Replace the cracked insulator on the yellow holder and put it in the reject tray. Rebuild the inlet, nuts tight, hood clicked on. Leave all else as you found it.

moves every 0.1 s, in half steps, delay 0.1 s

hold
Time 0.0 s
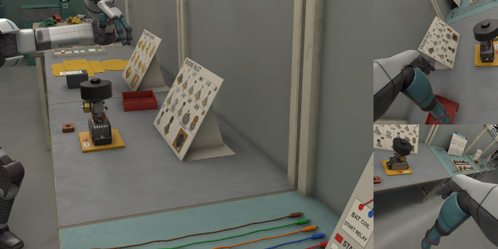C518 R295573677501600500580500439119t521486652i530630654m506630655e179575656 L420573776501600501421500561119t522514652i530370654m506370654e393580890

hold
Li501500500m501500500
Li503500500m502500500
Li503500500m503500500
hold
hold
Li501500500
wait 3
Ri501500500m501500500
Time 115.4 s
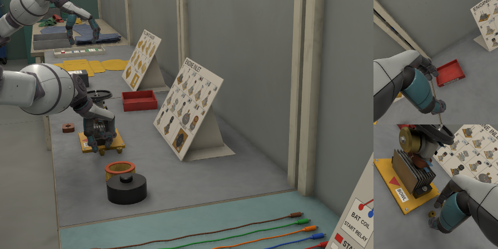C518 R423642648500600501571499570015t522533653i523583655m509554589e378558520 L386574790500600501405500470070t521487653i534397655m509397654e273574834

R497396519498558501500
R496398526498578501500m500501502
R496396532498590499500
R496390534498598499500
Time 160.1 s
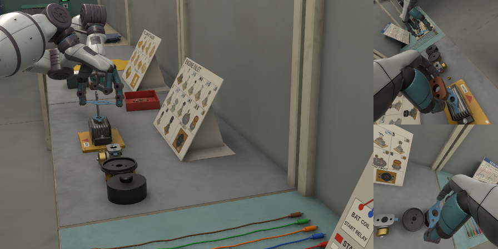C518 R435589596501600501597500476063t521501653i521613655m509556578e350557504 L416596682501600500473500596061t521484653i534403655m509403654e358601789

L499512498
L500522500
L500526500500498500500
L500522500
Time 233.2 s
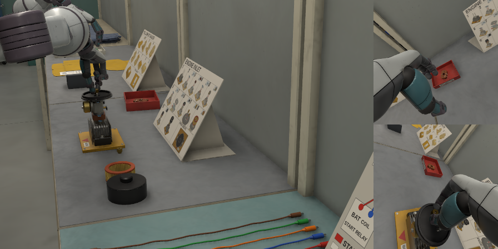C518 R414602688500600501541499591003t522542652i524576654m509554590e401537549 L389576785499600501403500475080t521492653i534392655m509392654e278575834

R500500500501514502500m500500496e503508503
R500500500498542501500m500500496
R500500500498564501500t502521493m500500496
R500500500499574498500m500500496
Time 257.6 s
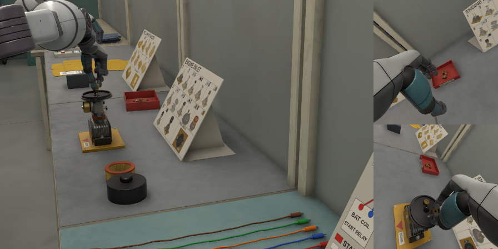C518 R417596678499600501541500591003t522543653i524576654m509555579e393533539 L389576785499600501403499475080t521492653i534392655m509392654e278575834

R500512500
R500522500
R499526498
R499522498
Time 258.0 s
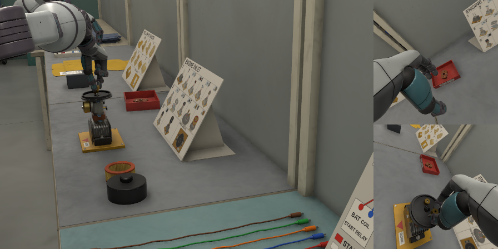C518 R417598678500600501541500591003t522543653i524576654m509555579e393534539 L389577785499600501403500475080t521492653i534392655m509392654e278575834

hold
hold
hold
R500506500
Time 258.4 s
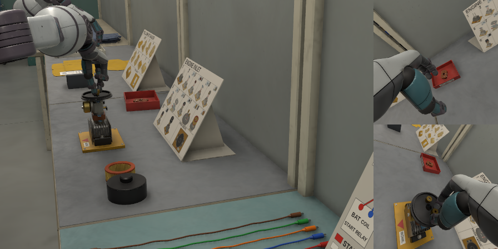C518 R417601678499600501541500591003t522543653i524576654m509555579e393535539 L389576785499600501403500475080t521492653i534392655m509392654e278575834

R500512500500504500500
R498510501500528500500e507518504
R498504501500554500500e516526512
R500502500499568498500t503511497
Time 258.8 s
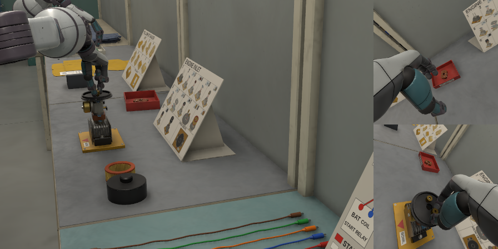C518 R417602678499600501548500588003t521543653i524576654m509555579e394537540 L389577785499600501403500475080t521492653i534392655m509392654e278575834

R500502500499576498500
R498502501498582499500e537468563
R499502502498588499500
R499502502498594499500e550454607
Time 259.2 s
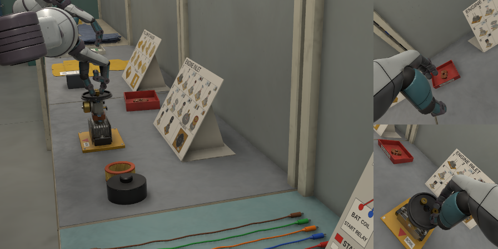C518 R417602678499600502586500551003t522543653i524576654m509555579e399536547 L389576785499600501403499475080t521492653i534392655m509392654e278575834

R499500502498602499500
R499500502496608499500e551458642
R501502504496614499500
R501500504496618499500e534468640
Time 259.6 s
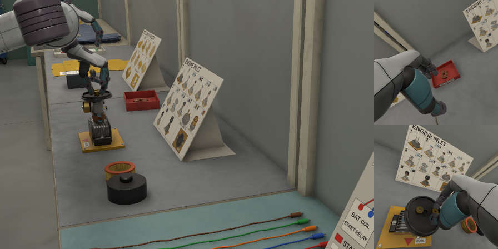C518 R416602678500600503598501482003t522542653i524576654m509555579e409528569 L389576785499600501403499475080t521492653i534392655m509392654e278575834

R501500504494620500500e526472623
R501500504494620500500
R503500503496620499500e516506578
R502500501496622501500e510506555
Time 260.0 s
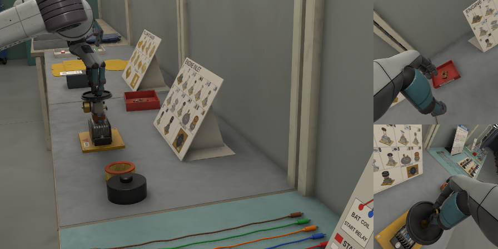C518 R416602679501600502551501414003t522542653i524576654m509555579e415525592 L389576785499600501403499475080t521492653i534392655m509392654e278575834

R502500501498624501500
R504500501499624502500e505514505
R504500499499624502500
R504500499501626502500e496508462
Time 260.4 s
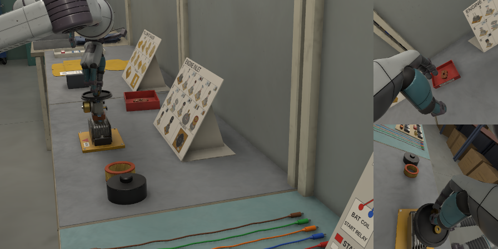C518 R416602679502600500466501406003t522542653i524576654m509555579e417526598 L389577785499600501403500475080t521492653i534392655m509392654e278575834

R504502499501626502500
R503500497501624502500e486508421
R503500497502624501500
R501500498502624501500e468500391
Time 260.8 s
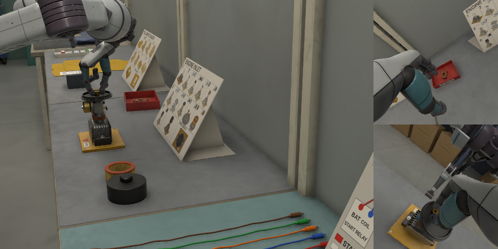C518 R417602679501600498405500468003t522542653i524576654m509555579e415528588 L389577785499600501403500475080t521492653i534392655m509392654e278575834

R501502496504626501500
R501500496504624501500e446490380
R501500496504622501500
R499502496504616499500t503508498i501492498
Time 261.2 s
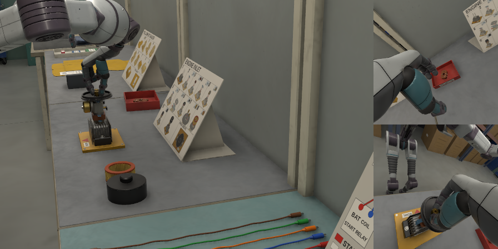C518 R417602679500600498416501554003t522542653i524576654m509555579e407526566 L389577785499600501403500475080t521492653i534392655m509392654e278575834

R499500496504604499500t501502499i500498499e436460421
R498500499504590499500t500499500i500501500
R498500499504576499500e445428473
R498498499504546499500t500499500
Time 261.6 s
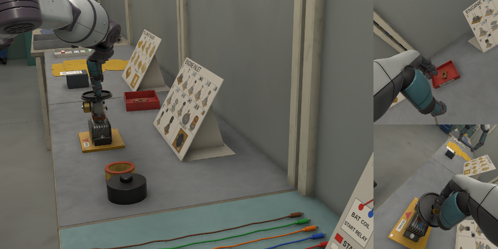C518 R417602678499600498476501597005t521541653i524577654m509555579e395517551 L389576785499600501403500475080t521492653i534392655m509392654e278575834

R498498501504518499500i500501500
Rt501498500i500502500
Ri500501500
hold
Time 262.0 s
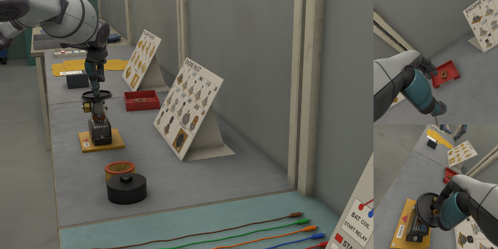C518 R417602678499600501497499600007t521539653i524579654m509555579e390511550 L389576785499600501403500475080t521492653i534392655m509392654e278575834

Rt500498500i500499500m500499503
hold
hold
Rm500500501
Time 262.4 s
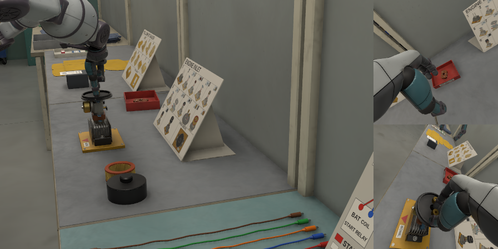C518 R417602678499600501497499600008t522538653i524579655m509555581e390511549 L389576785499600501403500475080t521492653i534392655m509392654e278575834

hold
hold
R500496500500468500500t499498500
R500490500500436500500
R504488501500420500500i499500500m500500503
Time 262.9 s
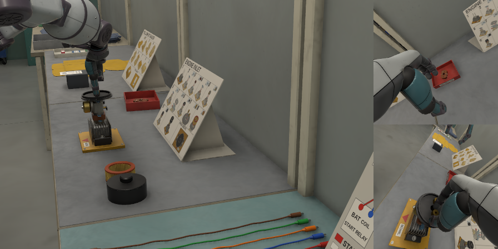C518 R416601678499600500482500598009t522537653i524578655m509554582e392514549 L389576785499600501403500475080t521492653i534392655m509392654e278575834

R505484503500406500500i499501500m500498505e556546556
R501480504499392502500m500498505e561528583
R499484504499382502500i500501500m500499505e562518604
R500492506499376502500m500500503
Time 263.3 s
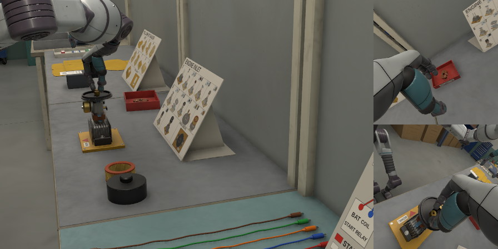C518 R417598678500600501423500563010t521536653i523579655m509552587e402524558 L389576785499600501403499475080t521492653i534392655m509392654e278575834

R499500504496374501500m500500503
R499500504496376501500m500501503e541500619
R499500502496376499500
R497498503496376499500m500501502e521492598
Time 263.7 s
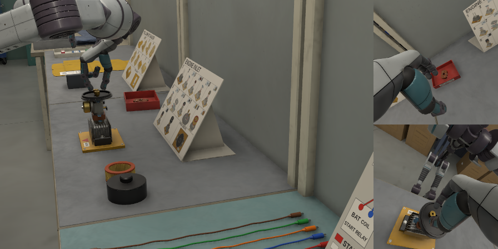C518 R417598679499600501402500479010t521536653i524580655m509553591e413527581 L389577785499600501403499475080t521492653i534392655m509392654e278575834

R497498503496376499500m500501502
R499498502496376499500e508490564
R498500501498376499500e502486541
R498500499498376499500e493470520
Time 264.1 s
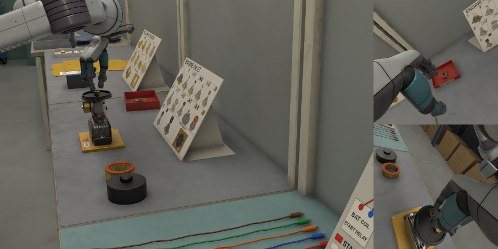C518 R416598679499600500455500411011t521536653i524580655m509554593e416526596 L389577785499600501403499475080t521492653i534392655m509392654e278575834

R498500499499376496500e489470499
R498498499499374496500
R498498499499374498500e487490450
R499500496500376500500
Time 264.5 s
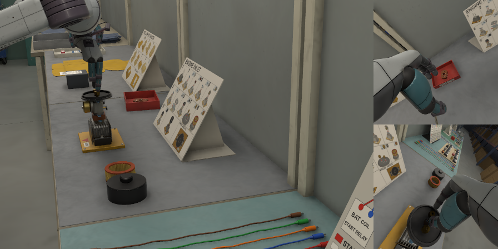C518 R416598679500600500542500409011t521536653i524580655m509554593e415522596 L389576785499600501403500475080t521492653i534392655m509392654e278575834

R499500496502378499500e474502401
R499498496504380499500
R499498496504384499500e460526370
R499500496504388499500
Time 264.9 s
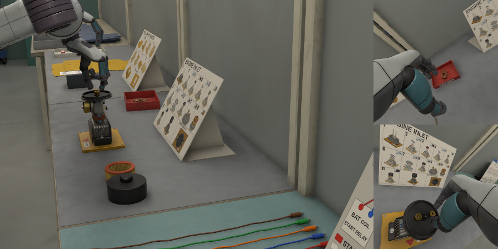C518 R416598679499600499597500474011t521536653i524580655m509554593e410523577 L389577785499600501403500475080t521492653i534392655m509392654e278575834

R499504498504394499500
R501510498504400501500e451558381
R504514499504406501500t500499500e450540401
R502514499504414501500t500503500i500497500e453518421
